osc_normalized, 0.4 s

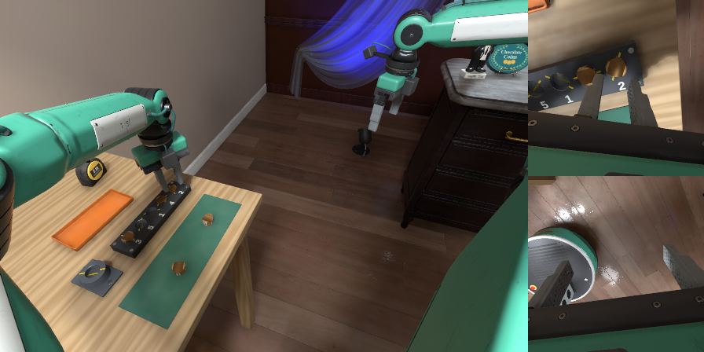R 409 -523 146, 0 0 -100, 0 -100 0, 110. L 703 -33 51, 1 0 -100, -5 -100 0, 30. Camera 194 144 502, 53 -52 -67, -71 -70 -1

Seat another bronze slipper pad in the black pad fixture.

[0.000, 0.000, 0.000, 0.000, 0.000, 0.000, -1.00, -0.457, -0.025, 0.043, -0.001, 0.007, 0.278, 0.46]
